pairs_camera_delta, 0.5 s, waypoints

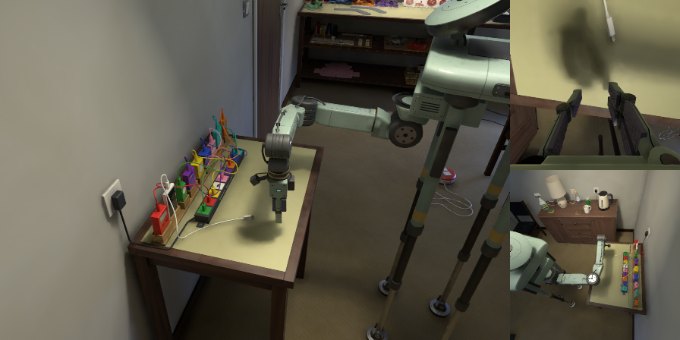R 76 134 1199, 4 82 58, 9 -58 81, 44. Base. Camera 872, 0 -81 -58

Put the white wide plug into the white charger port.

position x=-119 y=-30 z=+7 rotation rx=+0.0 ry=-9.2 rz=-6.3 | base forward=+0 left=+0 turn_left=+0.0
